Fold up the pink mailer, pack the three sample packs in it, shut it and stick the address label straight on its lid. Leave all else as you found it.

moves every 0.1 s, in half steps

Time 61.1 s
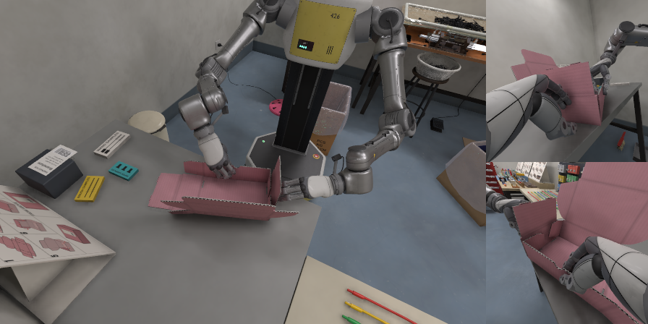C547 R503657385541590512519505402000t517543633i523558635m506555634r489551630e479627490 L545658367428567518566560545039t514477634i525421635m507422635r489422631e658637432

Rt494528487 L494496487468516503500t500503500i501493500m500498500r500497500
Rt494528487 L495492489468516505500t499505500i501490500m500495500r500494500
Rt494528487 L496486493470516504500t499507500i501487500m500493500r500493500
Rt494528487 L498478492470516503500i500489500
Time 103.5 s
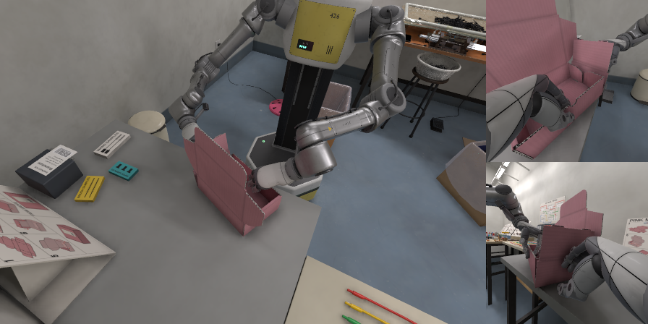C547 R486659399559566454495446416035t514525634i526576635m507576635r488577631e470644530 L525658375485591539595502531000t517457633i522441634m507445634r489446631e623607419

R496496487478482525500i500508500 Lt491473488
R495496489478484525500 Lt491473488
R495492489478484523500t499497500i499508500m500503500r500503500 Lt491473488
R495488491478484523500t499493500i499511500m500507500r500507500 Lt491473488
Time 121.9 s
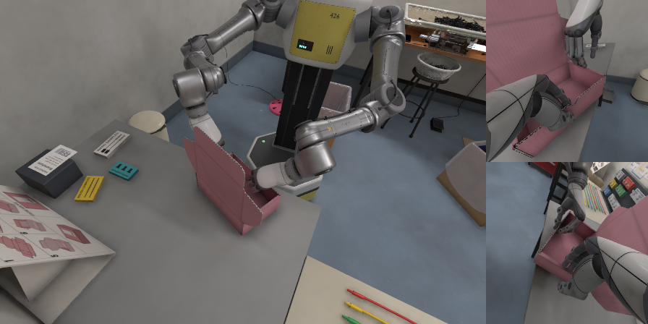C547 R486645392489599513562517423032t515529634i525578637m506577638r488573631e467606488 L525658375485591539595502531000t518456633i524440635m506445634r489446631e623607419

R500454535499504490500t499494500i501513500m500507500r500506500 Lt491474488
R495460562497508484500t499491500i499500498m500502497r500509500 L506508505t491474488
R488470582496510478500t498489500m500503496r500511500 L504502505t491474488
R487478593494512473500r500508500 L501496504499498498500t491474488
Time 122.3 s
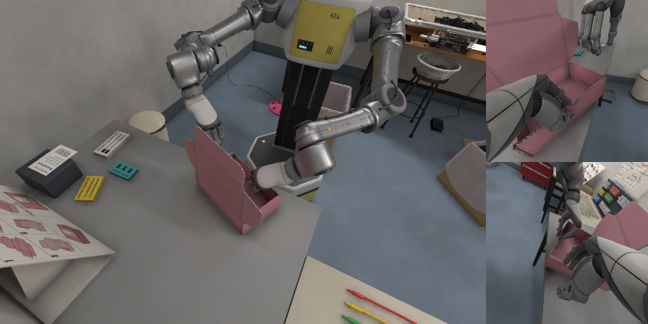C547 R485637406503599510558506419049t513520634i525586635m506584635r488583631e459608501 L525658375485591539595502532000t518456633i524440635m506445634r489446631e624607419

R489480599495512470500t499495500e454518607 L497494503499488498500t491474488
R490480601496512472500m500501500 L492494500500476500500t491474488
R490478601496512472500 L489494499501470502500t491474488i498515493
R490480601496510470500 L489498497500466500500t492474489m500510495r500505498
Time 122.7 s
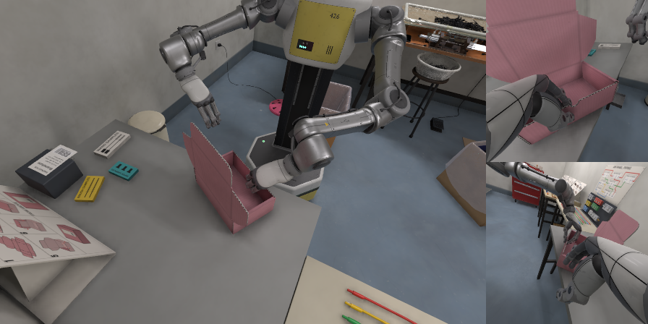C547 R483632427524597504550491414053t513516634i525586635m506586635r488586631e450611526 L522657374479591536588501548000t517456633i525442634m506444635r489445632e627609418

R489482599496510470500 L487500498500464500500t492474489i497514494
R489484591497510474500 L485500498499466502500t492474488i496512494m499510495r500506497
R493488569498508480500 L485498498499466502500t492474488m498508496r500505498
R498492544498506486500 L487500498500466500500t492474488i498514494r500504498
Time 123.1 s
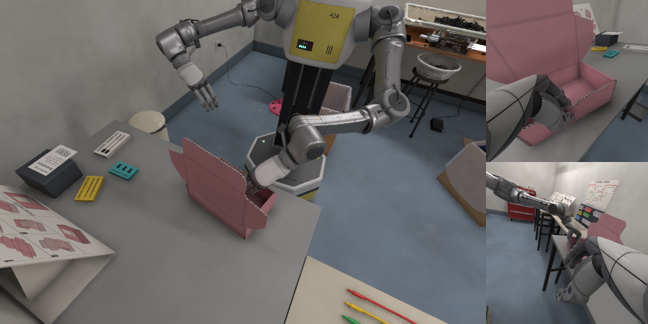C547 R482629443539592499543481412053t513516634i525586635m506586635r488586631e447612549 L518657373471591530574502567000t518456633i524442634m506444635r489447631e630612419

R500496521 L487500498500464500500t492474488i498515493m499510495
R500498506501500498500 L487500498500468500500t496482493i499511495m500507496r500502499
R502500501 L490500501501478502500t498495498i499503499m500502499r500501500e487510506
L496500501499488502500t500501500i499499500m501500500r500500499
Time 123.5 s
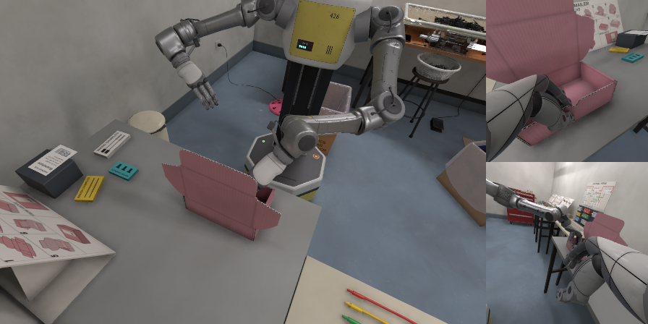C547 R482629445542591498541479411053t513516634i525586635m506586635r488586631e447613552 L515657372465591523557501582000t517457633i525441634m506444635r489446632e628616421

L500498500498496501500i499499500m500499500r500499500
Li499499500m500499500
L502496501t500500499i500498500m500499500r500499500
L503490503m500498500r500498500
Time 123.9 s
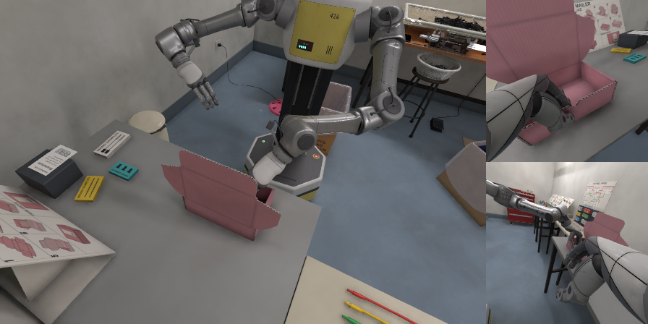C547 R482629445542591498541479411053t513516634i525586635m506586635r488586631e447613552 L515657372464591522556502583002t517459633i524439635m506442635r489445631e628616421

L502468501t499505500i500494500m500493500r500494500
L505446503t498510501i501490501m500487500r500492499
L512436505t498513501i501487501m500487500r500487500
L527438507500504500500t499503501i501497501m500497500r500492500
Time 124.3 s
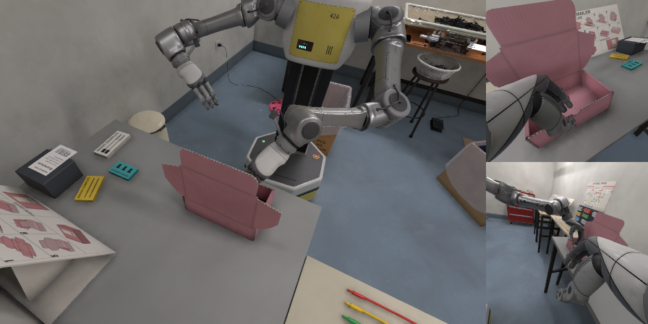C547 R482629445542591498541479411053t513516634i525586635m506586635r488586631e447613552 L515648373464591522556502583021t516467634i524430635m506431635r489437631e630612419

L551448510499508502500t500502500i500498500m500499500r500492501
L573464514497512503500t499503500i500496500m500497500r500493500
L595478518497514503500t499508500i500491500m500492500r500490500
L606484521497514503500t498511500i500489500m500489500r500489500e608494498
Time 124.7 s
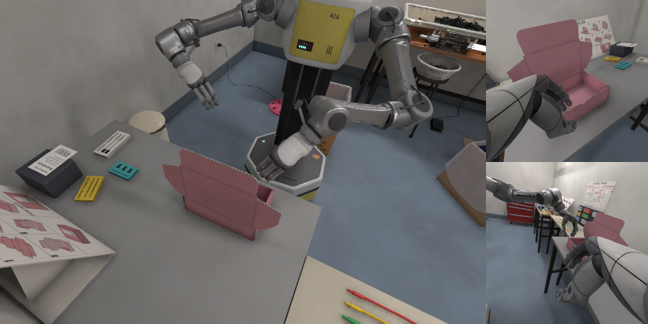C547 R482629445542591498541479411053t513516634i525586635m506586635r488586631e447613552 L533639376464591522563506578033t515474634i525422636m506425635r489424631e646611417

L609488523497516503500t498511500i500489500m500489500r500489500
L609490523499518502500t499509500i500492500m500491500r500491500
L608490521499518502500i500496500r500495500
L608490521497516503500i501500500
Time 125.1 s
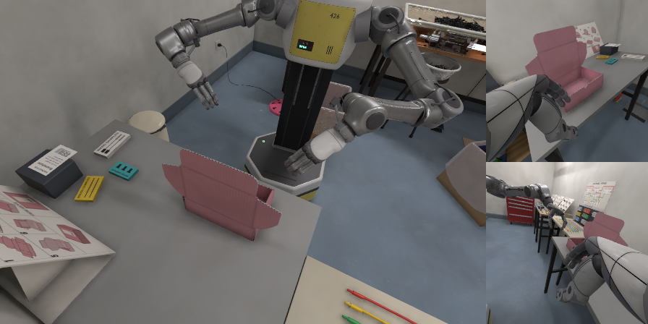C547 R482629445542591498541479411053t513516634i525586635m506586635r488586631e447613552 L553637380465591523570510570053t513483634i525413636m506415635r489414631e671609419

L608488521497516503500i500501500
L611488522499516502500
L611488522499516502500
L609490523497516503500
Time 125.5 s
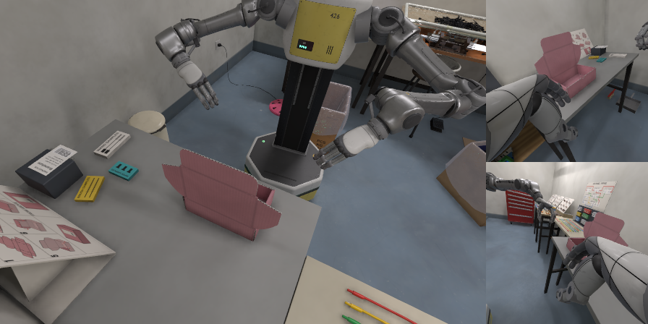C547 R482629445542591498541479411053t513516634i525586635m506586635r488586631e447613552 L576634384465591524577514562054t513484634i525414636m506414635r489414631e693603426

L608490521497516503500
L608488521497518503500
L608488521499518502500
L608488521499516502500
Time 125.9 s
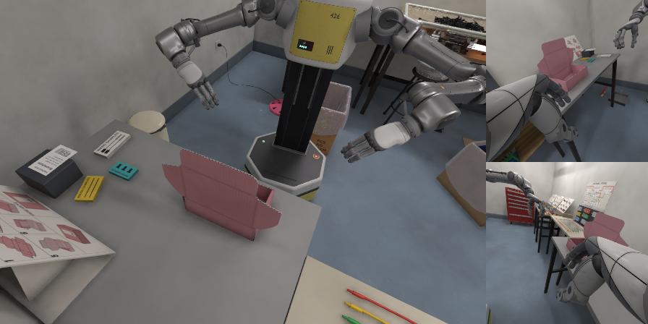C547 R482629445542591498541479411053t513516634i525586635m506586635r488586631e447613552 L602632389466591525585518550054t513484634i525414636m506414635r489414631e712595437

L608488521497516503500
L600490521497514503500
L578492517498512501500
L551494510500508500500e518478520
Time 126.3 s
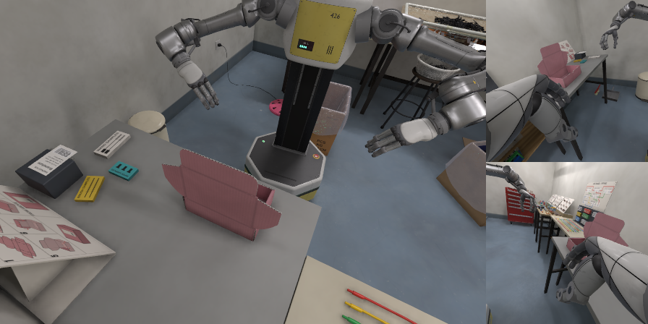C547 R482629446542591498541479411053t513516634i525586635m506586635r488586631e447613552 L621630393467591525588521542054t513484634i525414636m506414635r489414631e724588449

L524496503e506490507
L509498502e500500500
hold
hold
hold
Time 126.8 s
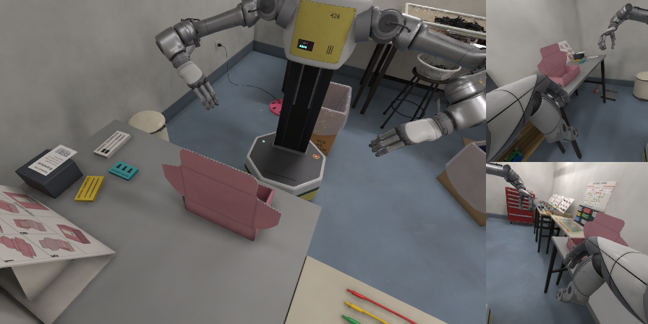C547 R482629445542591498541479411053t513516634i525586635m506586635r488586631e447613552 L623629393467591526589521541054t513484634i525414636m506414635r489414631e725586450

hold
hold
R499498504
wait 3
B504497503
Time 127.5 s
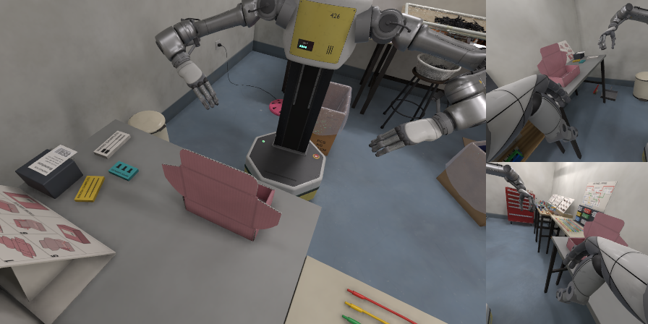C547 R482629446542591498541479411053t513516634i525586635m506586635r488586631e447612552 L623629393467591526589521541054t513484634i525414636m506414635r489414631e725586450

B514491510
L498500499 B527483520
B538476527
B544472531
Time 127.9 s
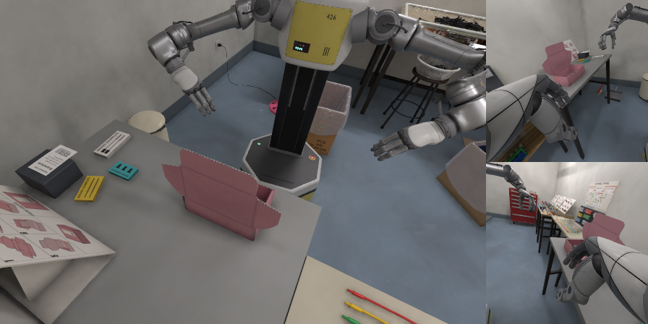C547 R478629432542591500546479413053t513516634i525586635m506586635r488586631e437613536 L622629387465591524586521546054t513484634i525414636m506414635r489414631e720586449

B544472531
B539475528
B529481522
B516490513
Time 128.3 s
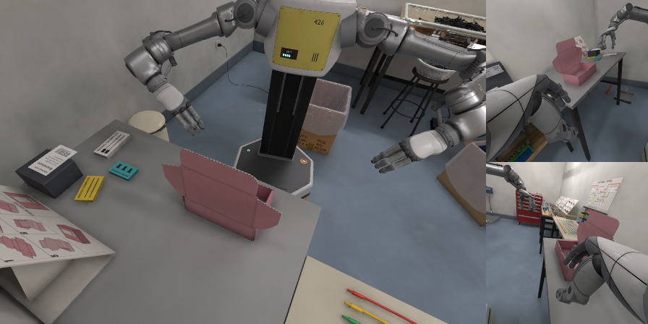C547 R471630409542591504553479417053t513516634i525586635m506586635r488586631e423612511 L618630377464591521582520553054t513484634i525414636m506414635r489414631e713585448

hold
hold
hold
hold
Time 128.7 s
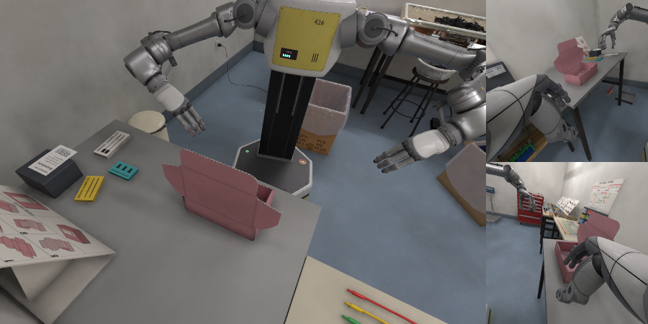C547 R473628409542591504553479418053t513516634i525586635m506586635r488586631e422612509 L620629377463591521582521553054t513484634i525414636m506414635r489414631e712585448

hold
hold
hold
hold
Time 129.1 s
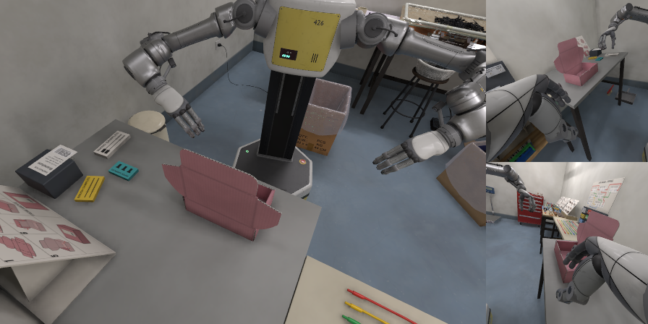C547 R472629408542591504553479418053t513516634i525586635m506586635r488586631e422612509 L619630376463591521582521553054t513484634i525414636m506414635r489414631e712586448

hold
hold
E492497
E469490
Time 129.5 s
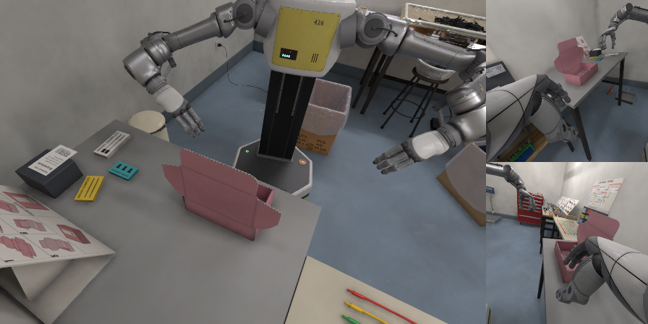C547 R472629408542591504553479418053t513516634i525586635m506586635r488586631e422612509 L619630376463591521582521554054t513484634i525414636m506414635r489414631e712586448

E436481
E405472
E388466
E389467
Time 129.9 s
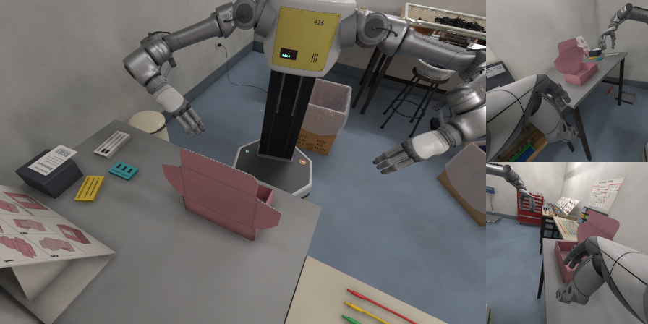C547 R472629408542591504553479418053t513516634i525586635m506586635r488586631e422612509 L619629376463591521582521553054t513484634i525414636m506414635r489414631e712586448

E410473
E444483
hold
hold
